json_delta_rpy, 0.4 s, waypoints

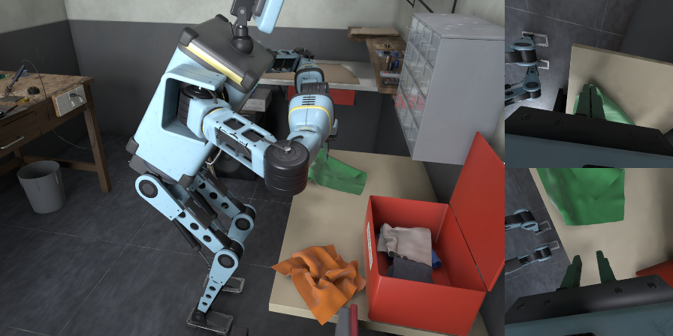R 407 -112 147, 13 15 -98, 99 -10 12, 28. L 372 194 42, 14 -14 -98, 99 -1 15, 1. Base. Camera 430 -1146 672, -19 85 -49, 97 22 0

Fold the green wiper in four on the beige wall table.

{"right": {"position": {"x": -2.5, "y": -1.4, "z": -0.9}}, "left": {"position": {"x": 4.3, "y": -3.9, "z": 16.1}, "grip": 0.02}, "base": {"forward": -0.3, "left": 0.0, "turn_left": 0.0}}
